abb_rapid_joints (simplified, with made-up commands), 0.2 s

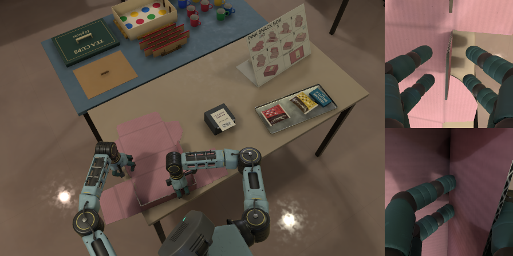R joints 75 34 -85 101 90 -93 -111, 402 -97 782, -23 2 -97, -97 4 23, 0, tips 19 1 128, 19 14 130, -19 13 130, -19 0 127. L joints 88 15 -91 50 98 -82 -58, 605 86 831, -1 -17 -98, 4 98 -17, 34, tips 19 25 131, 19 -25 131, -19 -25 131, -19 25 131. Torso joints 582. Base. Camera -121 79 2224, 47 -22 -85, -46 -89 -2
T_ROB_R: MoveAbsJ [75.0,34.4,-85.0,101.4,89.6,-93.3,-110.9], v10, fine, tool0;
T_ROB_R: g_MoveTo 0.0;
T_ROB_R: Set_thumb [18.6,1.0,127.9];
T_ROB_R: Set_index [18.6,13.7,129.6];
T_ROB_R: Set_middle [-18.6,12.6,129.6];
T_ROB_R: Set_ring [-18.6,0.2,126.7];
T_ROB_L: MoveAbsJ [88.4,14.6,-91.5,50.3,98.4,-82.1,-57.5], v10, fine, tool0;
T_ROB_L: g_MoveTo 34.2;
T_ROB_L: Set_thumb [18.5,25.4,131.2];
T_ROB_L: Set_index [18.6,-25.1,131.2];
T_ROB_L: Set_middle [-18.6,-24.8,131.1];
T_ROB_L: Set_ring [-18.6,24.9,131.1];
Set_torso [581.9];
Set_base [0.0,0.0,0.0];

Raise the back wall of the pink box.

T_ROB_R: MoveAbsJ [74.6,34.2,-85.3,100.9,89.5,-93.1,-111.4], v10, fine, tool0;
T_ROB_R: Set_thumb [18.5,16.1,118.0];
T_ROB_R: Set_index [18.6,-14.8,113.2];
T_ROB_R: Set_middle [-18.6,-15.8,112.4];
T_ROB_R: Set_ring [-18.6,20.9,112.3];
T_ROB_L: MoveAbsJ [88.3,14.1,-91.4,49.1,98.4,-82.2,-58.2], v30, fine, tool0;
T_ROB_L: g_MoveTo 34.0;
T_ROB_L: Set_thumb [18.5,24.8,131.6];
T_ROB_L: Set_index [18.6,-24.9,131.5];
T_ROB_L: Set_middle [-18.6,-24.6,131.1];
T_ROB_L: Set_ring [-18.6,25.3,131.1];
Set_base [0.1,-0.1,0.0];
